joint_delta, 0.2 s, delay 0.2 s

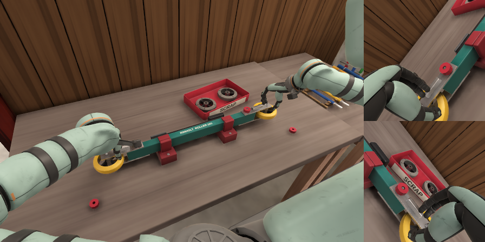R joints 34 69 -20 120 80 -87 64, 490 -293 134, 1 0 -100, 99 15 1, 31, tips 12 18 105, 18 61 106, 4 61 105. L joints 77 88 -78 121 75 -55 71, 494 284 134, 0 -1 -100, -98 18 0, 30, tips 14 -18 104, 17 -61 106, 4 -60 105. Torso joints 242. Base. Camera 40 282 636, 67 -31 -67, -41 -91 1

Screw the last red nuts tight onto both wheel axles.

R248587662503511667331499t500500500i500500499m500500500 L409628476529422629465499t499500500i500500500m500500500 T501 B500500500
